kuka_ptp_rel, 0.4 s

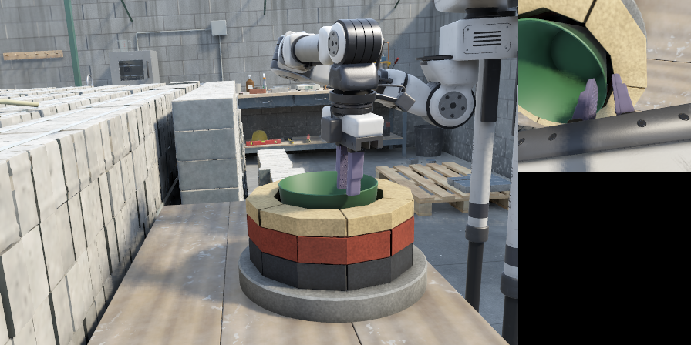R joints -7 109 -83 108 -71 97 -94, 458 390 196, 5 -10 -99, -49 86 -11, 22. Torso joints 606. Base. Camera 455 1151 389, 19 -96 -22, -98 -18 -5

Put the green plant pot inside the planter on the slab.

PTP_REL {A1 3.06, A2 4.26, A3 7.69, A4 2.36, A5 6.94, A6 4.08, A7 2.20}
GRIP(61.8)
